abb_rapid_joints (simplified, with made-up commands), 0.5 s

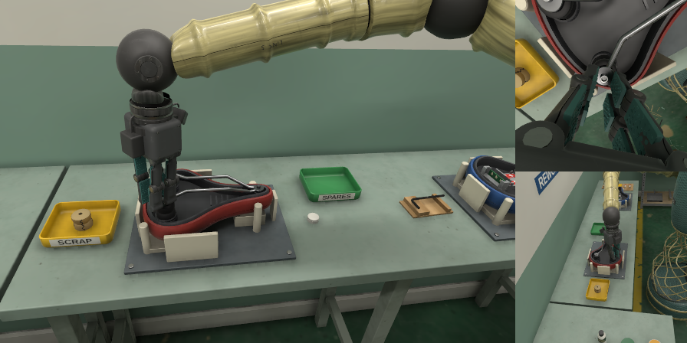R joints 104 -10 78 82 109 75 146, 601 388 123, -4 5 -100, -85 -53 1, 19. Torso joints 594. Camera 87 383 511, 78 -27 -56, -30 -95 5
MoveAbsJ [103.8,-10.1,77.5,81.6,108.5,74.6,146.0], v10, fine, tool0;
g_MoveTo 18.7;
Set_torso [594.5];

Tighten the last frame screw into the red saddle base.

MoveAbsJ [100.6,-9.5,81.2,81.6,105.9,80.8,90.1], v30, fine, tool0;
g_MoveTo 19.2;
